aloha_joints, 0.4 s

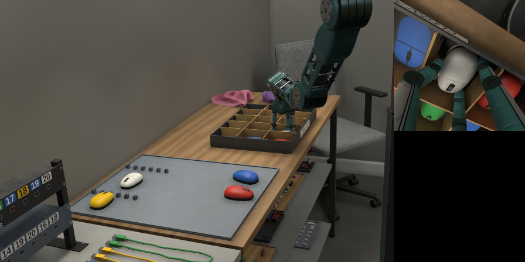R joints 72 31 62 -31 -59 -132, 191 -535 38, -3 -9 -100, 37 92 -9, 64, tips 0 -37 161, 36 21 164, -37 21 164. Torso joints 720. Base. Camera 346 1328 701, 9 -94 -32, -99 -8 -7
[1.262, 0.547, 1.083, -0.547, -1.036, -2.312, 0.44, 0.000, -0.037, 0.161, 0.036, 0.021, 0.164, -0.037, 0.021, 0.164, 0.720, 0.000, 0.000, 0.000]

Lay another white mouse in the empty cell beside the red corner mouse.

[1.262, 0.546, 1.085, -0.547, -1.037, -2.313, 0.41, 0.000, -0.040, 0.161, 0.033, 0.019, 0.164, -0.034, 0.020, 0.164, 0.720, 0.000, 0.000, 0.000]
